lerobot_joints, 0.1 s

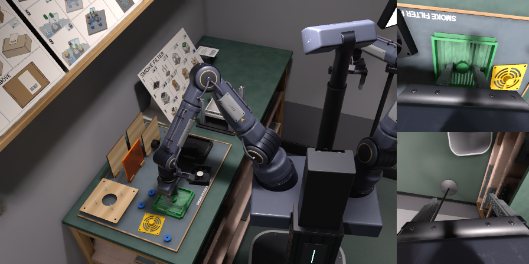R joints -23 10 10 99 -19 83 37, 361 -105 274, 0 0 -100, 0 100 0, 110. L joints 64 20 -62 113 40 47 -71, -78 531 40, 0 -1 -100, -97 26 0, 43. Torso joints 524. Base. Camera -1021 200 1345, 70 15 -70, 15 -99 -7
{"right_j1.pos": -23.2, "right_j2.pos": 10.1, "right_j3.pos": 9.9, "right_j4.pos": 98.9, "right_j5.pos": -18.5, "right_j6.pos": 82.9, "right_j7.pos": 37.3, "right_grip.pos": 100, "left_j1.pos": 63.5, "left_j2.pos": 19.9, "left_j3.pos": -62.1, "left_j4.pos": 112.7, "left_j5.pos": 39.6, "left_j6.pos": 46.6, "left_j7.pos": -71.4, "left_grip.pos": 39, "t1.pos": 524.3, "forward.pos": 0.0, "left.pos": 0.0, "turn_left.pos": 0.0}

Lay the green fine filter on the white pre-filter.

{"right_j1.pos": -23.2, "right_j2.pos": 10.1, "right_j3.pos": 9.9, "right_j4.pos": 98.9, "right_j5.pos": -18.6, "right_j6.pos": 82.9, "right_j7.pos": 37.3, "right_grip.pos": 100, "left_j1.pos": 64.4, "left_j2.pos": 20.6, "left_j3.pos": -61.2, "left_j4.pos": 112.9, "left_j5.pos": 40.7, "left_j6.pos": 46.0, "left_j7.pos": -72.3, "left_grip.pos": 39, "t1.pos": 524.3, "forward.pos": 0.0, "left.pos": 0.0, "turn_left.pos": 0.0}
